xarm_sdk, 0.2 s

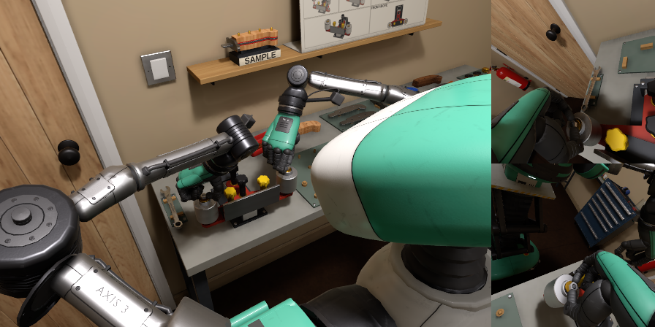R 473 -85 133, 1 0 -100, -59 81 -1, 2, tips 17 34 106, 18 60 108, 6 43 74, -9 40 66, -22 39 60. L 480 135 132, 0 -1 -100, -73 -68 1, 3, tips 18 -33 106, 18 -58 108, 6 -43 74, -10 -40 66, -21 -39 60. Base. Camera -24 263 627, 71 -34 -62, -46 -88 -5
right.set_servo_cartesian([472.9, -84.5, 132.8, -179.6, 0.1, -143.7])
right.set_gripper_position(21)
right.move_thumb(17.1, 34.4, 106.3)
right.move_index(18.1, 60.3, 107.8)
right.move_middle(6.2, 43.3, 74.1)
right.move_ring(-9.5, 40.2, 65.6)
right.move_little(-21.5, 39.2, 59.8)
left.set_servo_cartesian([479.7, 135.4, 132.3, 179.7, -0.4, -47.2])
left.set_gripper_position(27)
left.move_thumb(17.7, -32.6, 106.3)
left.move_index(18.3, -58.1, 107.9)
left.move_middle(5.8, -43.2, 73.6)
left.move_ring(-9.5, -40.4, 65.6)
left.move_little(-21.5, -39.1, 59.9)
base.move(0.0, 0.0, 0.0)

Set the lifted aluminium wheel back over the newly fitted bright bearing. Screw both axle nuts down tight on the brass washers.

right.set_servo_cartesian([473.1, -85.9, 132.8, -179.5, 0.2, -167.1])
right.set_gripper_position(2)
right.move_thumb(18.7, 44.9, 100.2)
right.move_index(20.6, 46.0, 100.9)
right.move_middle(6.2, 43.2, 71.1)
right.move_ring(-9.5, 40.2, 62.6)
right.move_little(-20.6, 39.2, 56.8)
left.set_servo_cartesian([479.8, 135.4, 132.7, 179.6, -0.3, -69.3])
left.set_gripper_position(0)
left.move_thumb(19.2, -46.1, 99.3)
left.move_index(20.9, -45.9, 99.9)
left.move_middle(6.3, -43.2, 71.2)
left.move_ring(-9.5, -40.4, 63.1)
left.move_little(-21.0, -39.1, 57.5)
